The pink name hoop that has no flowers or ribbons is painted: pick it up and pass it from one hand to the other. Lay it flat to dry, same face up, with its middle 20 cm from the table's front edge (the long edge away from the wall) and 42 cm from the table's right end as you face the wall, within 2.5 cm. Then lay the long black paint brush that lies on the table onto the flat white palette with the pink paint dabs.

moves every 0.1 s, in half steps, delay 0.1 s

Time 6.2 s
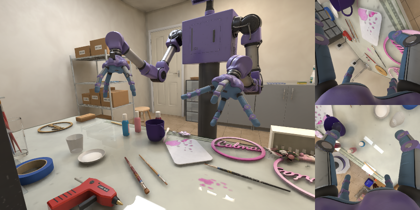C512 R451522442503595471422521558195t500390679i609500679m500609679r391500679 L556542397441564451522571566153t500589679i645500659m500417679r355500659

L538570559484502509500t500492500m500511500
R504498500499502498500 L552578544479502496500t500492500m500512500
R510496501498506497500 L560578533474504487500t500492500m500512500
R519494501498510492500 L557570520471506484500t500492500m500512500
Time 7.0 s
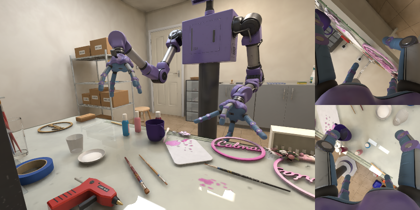C512 R458520442509594466432530567195t500390679i609500679m500609679r391500679 L575568410441549436534587536106t500569679i645500659m500444679r355500659

R546482504495524480500 L530528499466506492500t500488500m500513500
R546482504495524480500 L526524501467506498500t500487500m500513500
R545484502497522479500 L524522505466504505500t500487500m500513500
R546484504496520477500 L526518513469500515500t500487499m500513499
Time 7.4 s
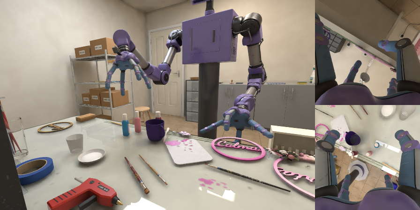C512 R468516443516591461450542576195t500390679i609500679m500609679r391500679 L581573410440535428539591512075t500554679i645500659m500459679r355500659

R544484505496520477500 L525510520477494524500t500487499m500513499
R546482504498522476500 L529506523486490528500t500487500m500512500
R546484504499522478500 L533502522493486532500t500488500m500505500
R541484504500518479500 L537500521497484531500t500488500m500504500
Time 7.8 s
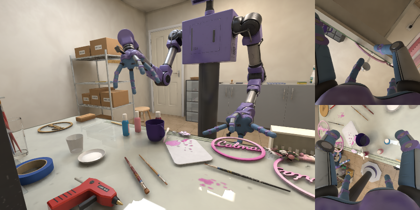C512 R478512444524586456471550582195t500390679i609500679m500609679r391500679 L587575413439514422523597499045t500538679i645500659m500473679r355500659

R536486503500516479500 L536498519499482531500t500490500
R529490502500512484500 L528500514499486523500t500494497i499500500m500513495r501500500
R522492502500508488500 L522500511500490516500t500495500i501500499m500501500r499500499
R512494500499506494500 L512498505500496512500t500493497i500500499m500511495r500500499
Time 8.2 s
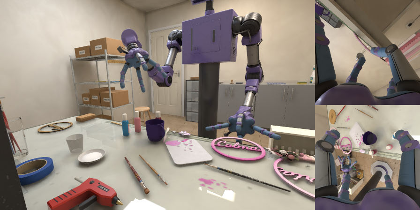C512 R485509444530583452487553584195t500390679i609500679m500609679r391500679 L594574417446502416504600500026t500526678i643500660m500480677r357500660

L504500502t500485493i499500501m500519489r501500501
Lt500499499i504500497m500501499r496500497
Lt500504503m500490505
Lm500484508
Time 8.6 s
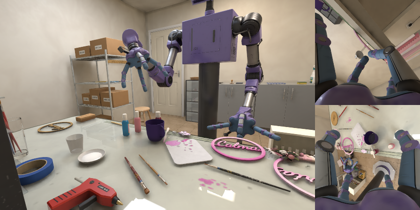C512 R486509444530582451490554584195t500390679i609500679m500609679r391500679 L595574417447500415500600500008t500518674i642500662m500490672r358500661

L495500491t500504503i504500496r496500496
L487502482r497500497
L479504471r497500497
L475504464i504500496r496500496
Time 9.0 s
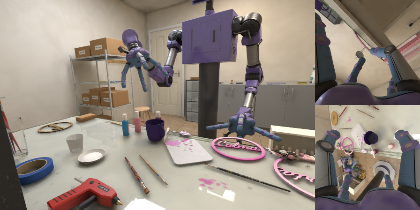C512 R486509444530582451489554584195t500390679i609500679m500609679r391500679 L593575414447500415500600500028t500524679i643500661m500477679r357500660

L477502463i503500497
L480502468
L485502478
Li503500497
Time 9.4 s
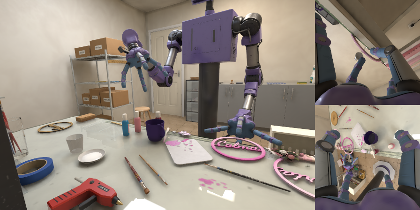C512 R486509444530582451489554584195t500390679i609500679m500609679r391500679 L588575408447499415500600500028t500524679i642500661m500477679r357500660

hold
Lt500499500i504500496m500501500r497500498
Lt500495500m500504500
hold
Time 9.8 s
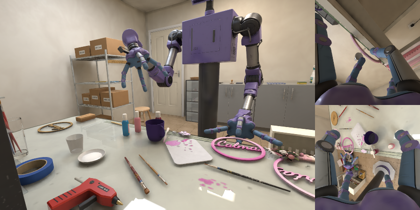C512 R486509444530582451489554584195t500390679i609500679m500609679r391500679 L588575407447500415500600500027t500524679i641500662m500477679r356500659

Lt500495500m500505500
Lt500495500i505500495m500505500
Lt500495500m500505500
Lt500495500m500505500
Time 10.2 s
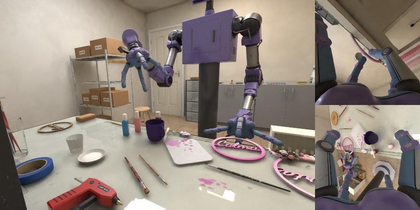C512 R486509444530582451489554584195t500390679i609500679m500609679r391500679 L588575407447500415500600500015t500517679i641500662m500482679r354500658

Lt500495500m500505500
Lt500495500m500505500
Lt500495500m500505500
Lt500494500m500506500
